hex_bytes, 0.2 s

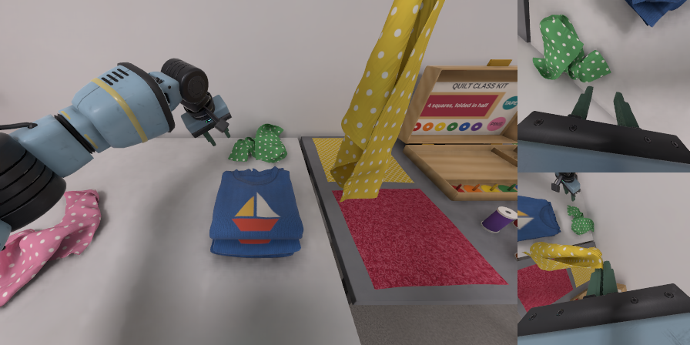R 203 -92 301, -17 66 73, -1 -74 67, 2. L -117 299 522, 16 88 45, -86 35 -38, 39. Base. Head 0 40. Camera 1177, 0 64 77, 100 0 0

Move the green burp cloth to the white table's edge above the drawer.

800800800800800800FFF8117D482C80B7EB942A5E800800800800800
